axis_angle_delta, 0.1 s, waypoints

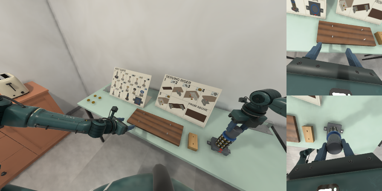R 468 -411 966, -2 -2 -100, 5 -100 2, 45. L 461 163 915, 67 -37 -64, -48 -88 1, 78. Base. Camera 115 13 1404, 79 12 -60, 15 -99 0

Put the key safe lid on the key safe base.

right position: 0.0 0.1 0.0; rotation: 0.32 -0.66 -0.69 0.8; gripper: 3.5
left position: 0.0 -0.1 0.0; rotation: -0.96 0.24 -0.13 0.3
base: 0.0 0.0 0.0
